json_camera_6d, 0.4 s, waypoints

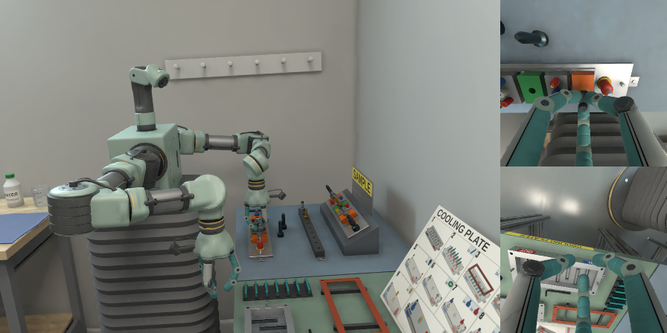R -79 291 970, 6 97 25, 29 -25 92, 30, tips 0 -22 147, 20 12 147, -20 12 147. L 31 220 1460, 5 97 24, 52 18 -84, 7, tips 0 11 146, 10 -6 146, -10 -6 146. Base. Camera 1502, -6 -97 -25
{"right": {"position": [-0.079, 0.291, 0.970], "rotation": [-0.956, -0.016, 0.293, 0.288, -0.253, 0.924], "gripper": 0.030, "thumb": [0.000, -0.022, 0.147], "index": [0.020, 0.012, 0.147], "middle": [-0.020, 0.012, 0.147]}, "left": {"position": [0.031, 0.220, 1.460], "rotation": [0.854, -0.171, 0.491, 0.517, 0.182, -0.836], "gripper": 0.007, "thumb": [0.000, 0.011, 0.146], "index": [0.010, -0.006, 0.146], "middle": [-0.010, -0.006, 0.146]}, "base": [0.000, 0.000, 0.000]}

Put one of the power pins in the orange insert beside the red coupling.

{"right": {"position": [-0.079, 0.291, 0.970], "rotation": [-0.956, -0.016, 0.293, 0.287, -0.253, 0.924], "gripper": 0.030, "thumb": [0.000, -0.022, 0.147], "index": [0.020, 0.012, 0.147], "middle": [-0.019, 0.012, 0.147]}, "left": {"position": [0.032, 0.229, 1.463], "rotation": [0.854, -0.171, 0.491, 0.518, 0.182, -0.836], "gripper": 0.000, "thumb": [0.000, 0.002, 0.141], "index": [-0.002, 0.001, 0.138], "middle": [0.003, 0.001, 0.138]}, "base": [0.000, 0.000, 0.001]}
